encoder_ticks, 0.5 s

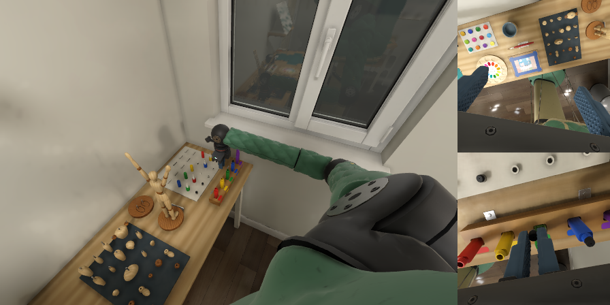R joints 22 50 -32 102 53 -93 1, 690 -426 910, 0 0 -100, 47 -88 0, 10. L joints 144 61 -114 120 123 -99 56, 561 309 1551, 0 0 -100, 0 -100 0, 110. Torso joints 889. Base. Head -37 43. Camera 127 -50 1652, 58 -43 -69, -60 -80 0
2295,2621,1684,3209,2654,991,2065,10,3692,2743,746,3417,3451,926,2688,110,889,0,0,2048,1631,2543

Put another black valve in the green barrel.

2268,2668,1713,3255,2691,983,2072,0,3690,2741,745,3415,3450,926,2687,110,889,0,0,2048,1631,2543
